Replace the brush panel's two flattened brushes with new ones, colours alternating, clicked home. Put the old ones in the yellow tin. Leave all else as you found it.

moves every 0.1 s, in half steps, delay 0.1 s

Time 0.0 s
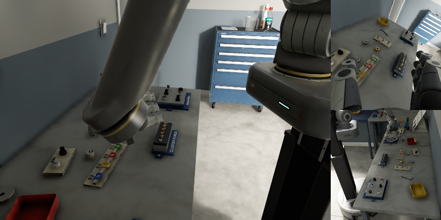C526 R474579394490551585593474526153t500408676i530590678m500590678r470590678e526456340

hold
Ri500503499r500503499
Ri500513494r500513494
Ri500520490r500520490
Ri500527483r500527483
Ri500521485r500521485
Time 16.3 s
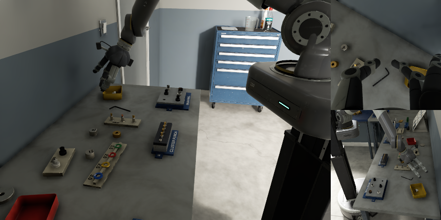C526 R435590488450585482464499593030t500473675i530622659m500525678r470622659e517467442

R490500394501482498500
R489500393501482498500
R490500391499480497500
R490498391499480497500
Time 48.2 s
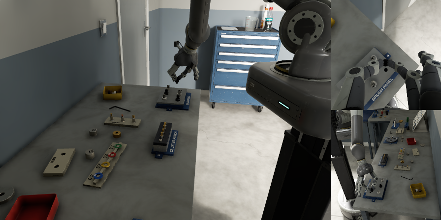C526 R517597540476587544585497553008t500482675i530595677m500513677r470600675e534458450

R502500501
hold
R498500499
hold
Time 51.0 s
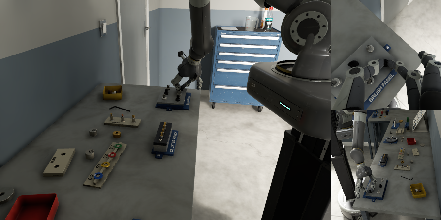C526 R522607534476586545585497552007t500483674i530595676m500513677r470595676e526466450

R500516500
R500508500
R501500498
R503494499
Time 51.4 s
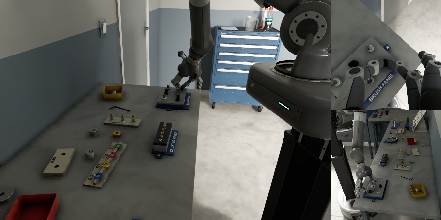C526 R522607534476586544585497552007t500483675i530595676m500514677r470595676e527465450

R503494499
R501494498
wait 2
R500496500t500505498m500491497
R500498500t500499500m500499500
Rt500498500m500501500
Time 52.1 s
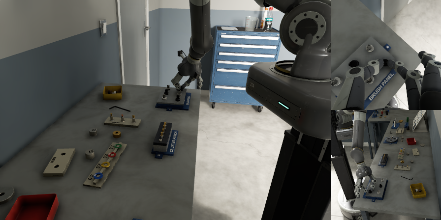C526 R522606534477587544585496552009t500482676i530595676m500514678r470595676e527464450

Rt500497500m500503500
Rt500497500m500504500
Rt500495500i500509496m500507500r500508496
Rt500496500i500516491r500518490
Ri500517490r500520488
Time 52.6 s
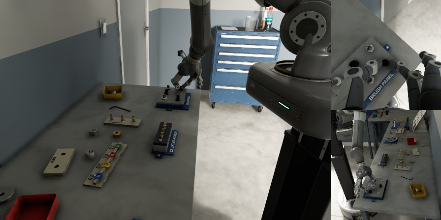C526 R522606534477587544585496552020t500477676i530600674m500520678r470600674e527464450

R501498498t500497500i500516490m500504500r500518488
R501486498t500489500i500512492m500511500r500512491
R501472498t500482500i500510492m500518500r500508494
R502454492i500506495
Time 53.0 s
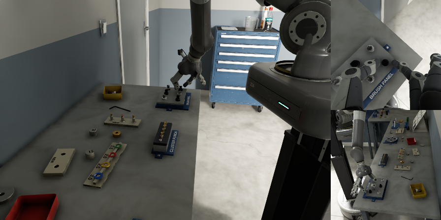C526 R522604534477587544585497552035t500470676i530619662m500528678r470621660e528463449

R504438480499496502500i500504496r500502498e542440478
R506434460496492503500i500502498e552430469
R511438444495490502500r500503497e549432461
R507446442497490501500e545440461
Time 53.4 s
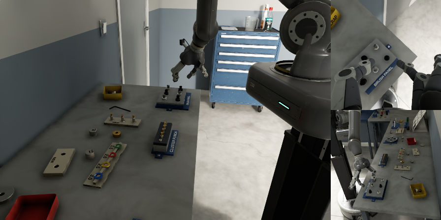C526 R523591528474587542583498555060t500458676i530624657m500540678r470622660e536451444

R505456450497492501500e540452465
R506470464497494501500
R505482478497494501500
R501492489
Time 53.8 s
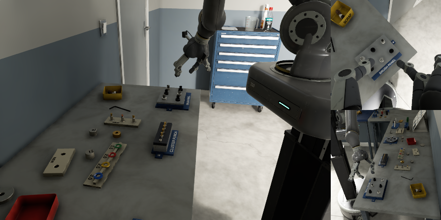C526 R525582518471587540580499560060t500457676i530624657m500540678r470622659e544440436

hold
hold
hold
hold
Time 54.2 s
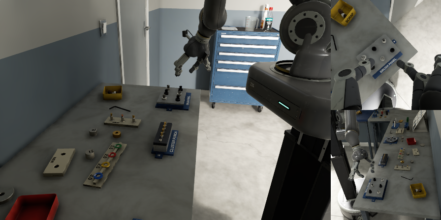C526 R525581517471587539580500561060t500457676i530624657m500540678r470622659e545439435

hold
hold
hold
hold
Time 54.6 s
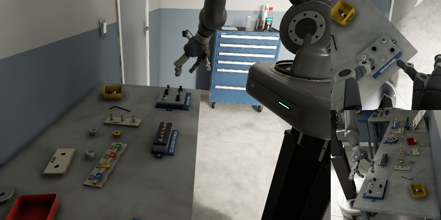C526 R525581517471587539580500561060t500457676i530624657m500540678r470622659e545439435

hold
hold
hold
hold
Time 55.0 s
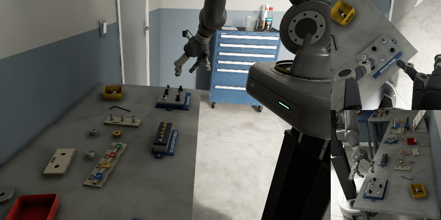C526 R525581517471587539580500561060t500457676i530624657m500540678r470622659e545439435

done
